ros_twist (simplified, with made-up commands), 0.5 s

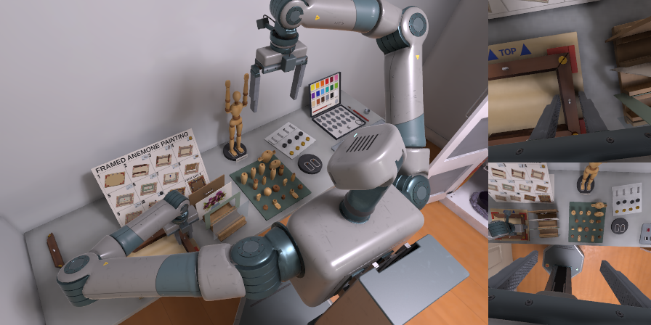R 442 -21 600, 0 0 -100, 0 -100 0, 128. L 435 325 32, 0 0 -100, 12 -99 0, 38. Base. Camera -119 407 1132, 55 -34 -76, -47 -88 5

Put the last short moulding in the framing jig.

right_twist: {linear: {x: 0.000, y: 0.000, z: 0.000}, angular: {x: 0.00, y: 0.00, z: 0.00}}
right_gripper: {position: 0.128}
left_twist: {linear: {x: 0.036, y: 0.092, z: 0.118}, angular: {x: 0.02, y: -0.10, z: 0.00}}
left_gripper: {position: 0.038}
cmd_vel: {linear: {x: 0.000, y: 0.000}, angular: {z: 0.000}}
